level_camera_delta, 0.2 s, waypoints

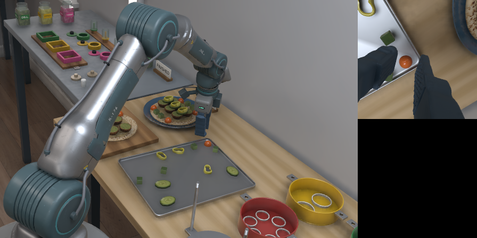R 151 799 1288, 4 98 18, 27 -19 94, 27. Base. Camera 868, 5 52 85, 100 -9 0

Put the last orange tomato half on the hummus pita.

R521518503500504499500 B500500500
